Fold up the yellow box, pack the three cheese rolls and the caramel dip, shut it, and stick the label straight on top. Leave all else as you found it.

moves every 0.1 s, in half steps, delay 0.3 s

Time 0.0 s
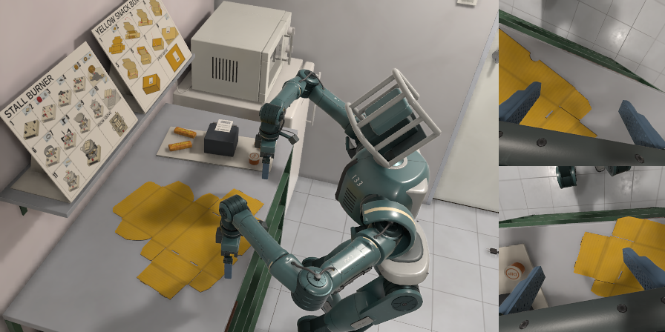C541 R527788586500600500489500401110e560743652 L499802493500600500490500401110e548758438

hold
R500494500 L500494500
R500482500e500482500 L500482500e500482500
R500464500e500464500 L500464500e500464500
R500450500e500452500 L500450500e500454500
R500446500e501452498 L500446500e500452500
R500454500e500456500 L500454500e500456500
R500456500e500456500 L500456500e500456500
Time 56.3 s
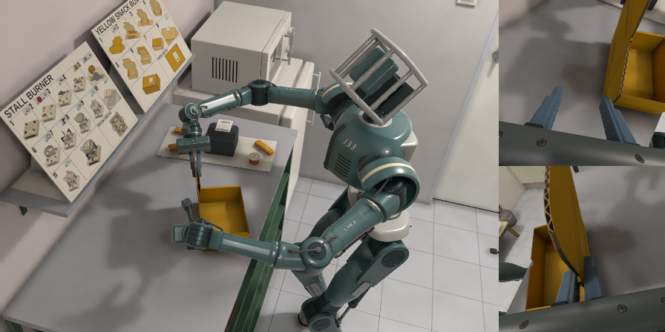C541 R469789571517564425402507484007e520758657 L465789510476568569597512521052e552762466

L531496573508506484490
L516496574
L505496562503500497481
L498500546
L492502529502500501480
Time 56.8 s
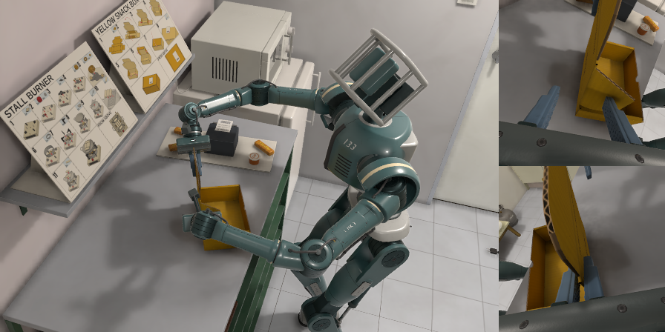C541 R469789571518564425402507483007e520758657 L475789524490565575599497516057e553764466

L489500517
L490500511500500500480
L493500508
hold
L497500501
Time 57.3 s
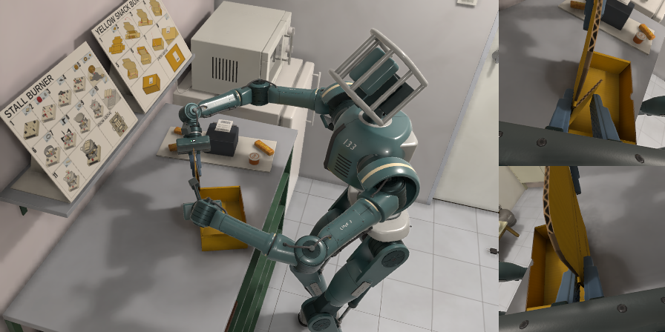C541 R469789571517565426402507484007e520758657 L474789534491564576599496515023e550765470

L498500499499500502497
hold
L500500500500498500497
hold
L497500501
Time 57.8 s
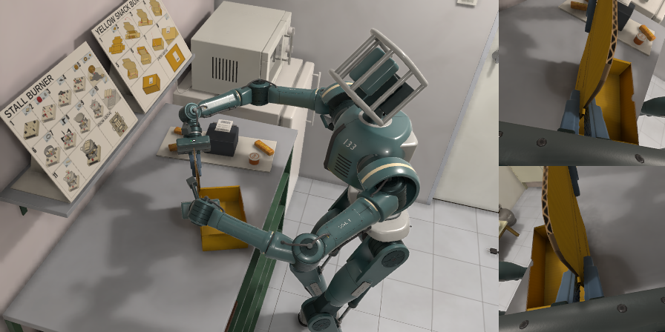C541 R469789571517565426402506483007e520758657 L473789535492564576599495515008e549764471

hold
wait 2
R501500498498502499515 L497500501499498502515
hold
L500500500
hold
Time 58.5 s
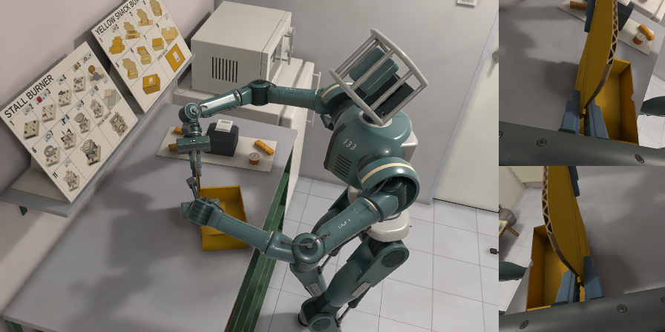C541 R469789571517565426402506483007e520758657 L473789535492564577599495514007e549764472

R504500501500500500514 L503500499500498500513
R511500506e505492515 L509500499
R513500511499500502520 L517500500500500500518
R514498514 L520500499
R516498514499500502521 L518500498500500500518
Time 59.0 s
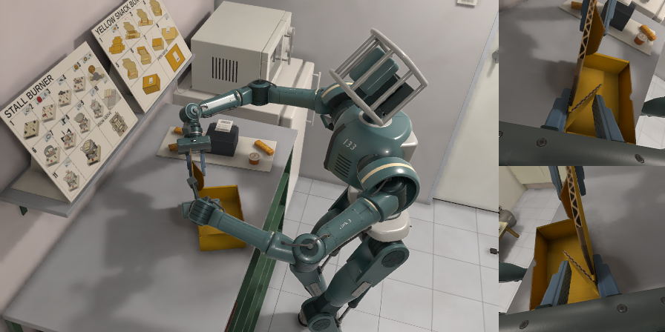C541 R469789571517564425402507484031e520758658 L473789535491564576599496515031e549764471

R515500518 L517500495
R509500533501500503509 L518500485500500500511
R500500558 L517500470
R506506583508504501500 L515500448500500500497
R523520600522508497500 L517500425
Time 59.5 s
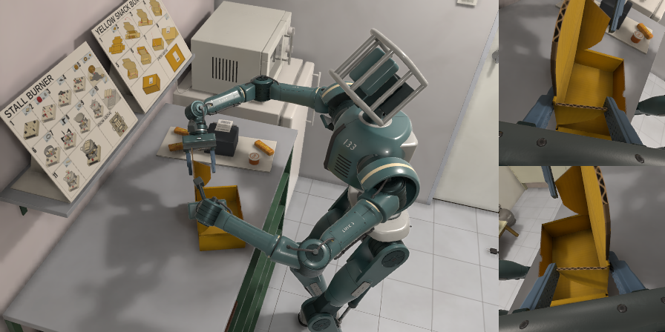C541 R473789575515564425401505484069e522757664 L478788534491564576599496515066e552765467

R549534603541512498500 L518498417500500500487
R570546598556516497500 L517500423
R585552595565518496500 L516500438500500500483
R585552593565518496500 L514500450
R588550596567520497500 L509500463
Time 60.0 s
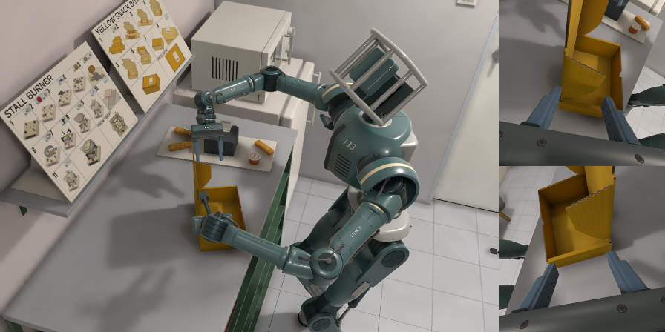C541 R480794598511578439401507492069e531755677 L483788518490564576599496516053e559765460

R590550597567520497500 L504500482
R588546596568520495500e519488518
R586544596568518495500e511494510
R577538586559516496500e506500507
R567532572550514497500e503506503
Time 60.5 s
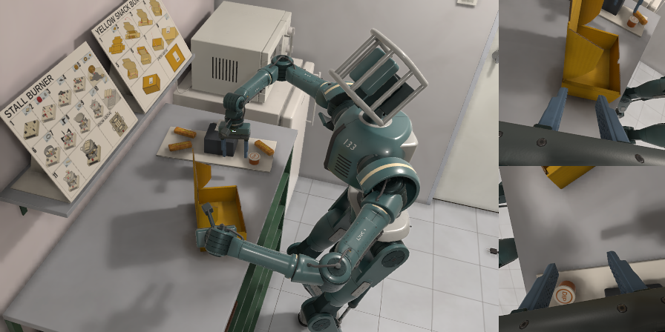C541 R502807623506599491401507514069e542749689 L486788508490564576599496516040e564765456

R546518549535510498500
R520508520
hold
hold
hold
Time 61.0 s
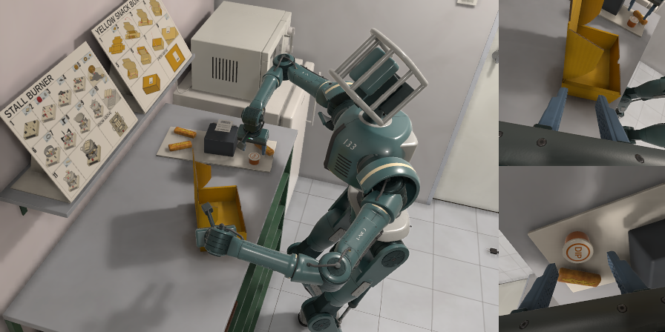C541 R519814641509594532404500528069e544749691 L485788509490564576599496516040e564765456

R502518501
R501536503
R503544503
R502542501500500500493
R502536501
R500528500
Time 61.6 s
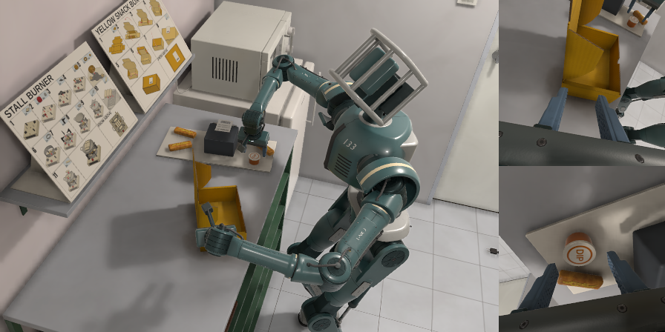C541 R519817641509594532404500528069e544750690 L485788509490564576599496516040e564765456

R500514500
hold
R500500500
R500500500500500500478
hold
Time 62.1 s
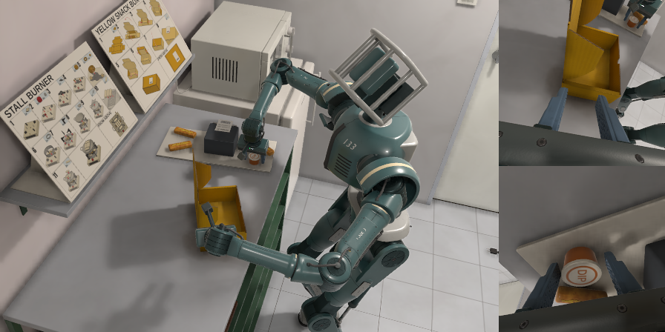C541 R519826642510594533404500528062e543753690 L485788509490564576599496516040e564765456

hold
hold
hold
hold
R500498500500500500493
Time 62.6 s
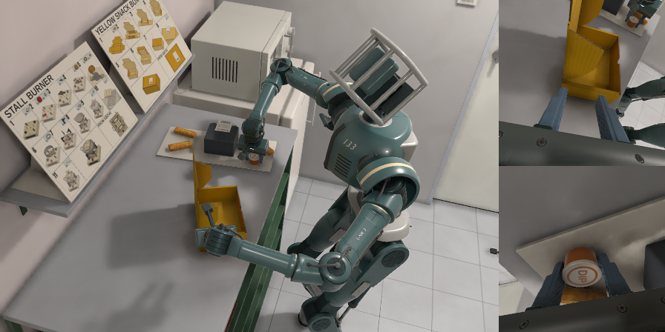C541 R519826642510594533404500528046e543753690 L485788509490564576599496516040e564765456

R500484500500500500504
R500468500
R500462500
R500464500
R500478500
hold
R500500500
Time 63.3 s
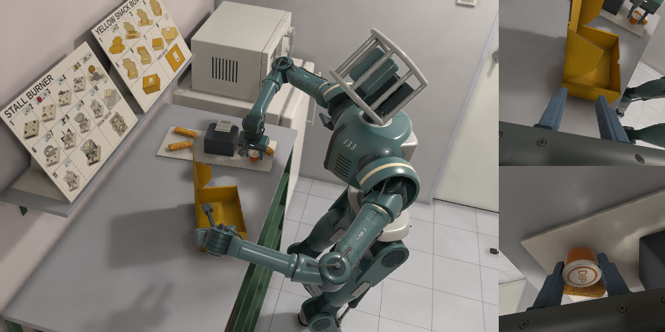C541 R519821642509594532404500528045e544751690 L485788509490564576599496516040e564765456

hold
R498498495500498500508
R493492474500482500500
R486482446500462500500e454488462
R479476424502446501500
R474474414502438501500
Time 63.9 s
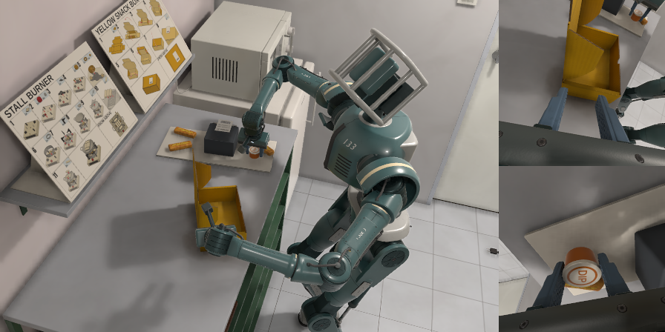C541 R519818641509594533404500527045e544750690 L485788509490564576599496516040e564765456

R473476411500432500500
R476480415498432499500
R478482420498432499500
R478484420499432502500
R478484420499432502500
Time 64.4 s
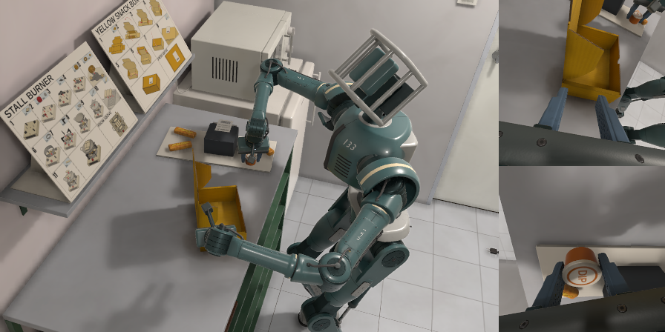C541 R514813623493594534402500481046e530748677 L485788509490564576599496516040e564765456

R478486420500434500500e474482450
R478486422500434500500
R476486419500432500500
R475488418500432500500
R471490417500432500500
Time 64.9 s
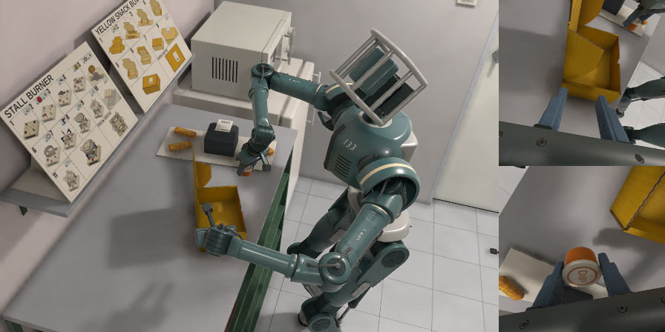C541 R508809602476594524430500428046e522745663 L485788509490564576599496516040e564765456

R459496419497432501500
R445504418497434501500
R433520416500444500500
R426538417500458500500
R428556429499474502500
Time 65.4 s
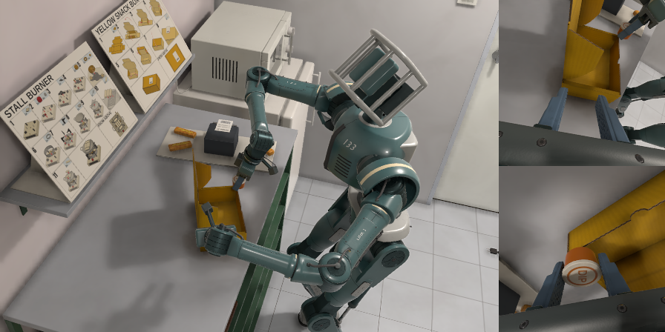C541 R501806580466594506484500401046e517742652 L485788509490564576599496516040e564765456

R435566446
R439564475 L500500500
R441556498
R462546510
R485540507500500500514
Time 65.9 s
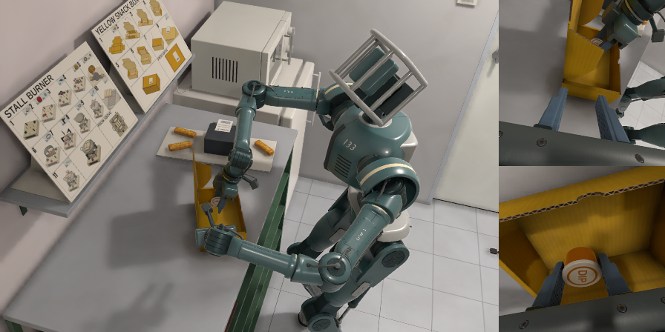C541 R483817561466594494517500401046e514749637 L485788509490564576599496516040e564765456

R499524502
R500510500
hold
hold
hold
